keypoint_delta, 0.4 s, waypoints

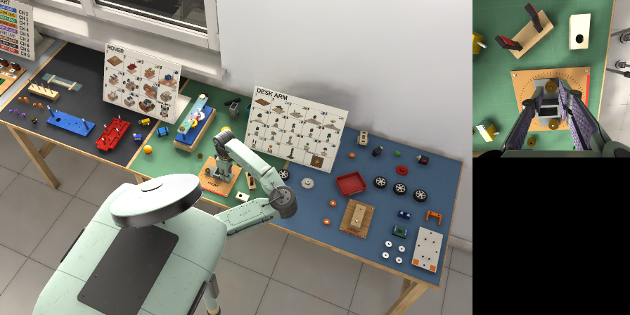R -91 1610 1045, 0 100 1, -47 1 -88, 28. Base. Camera 1669, -3 82 57, 100 3 0

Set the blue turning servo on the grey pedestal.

R485408509501501504499500494 B500500500
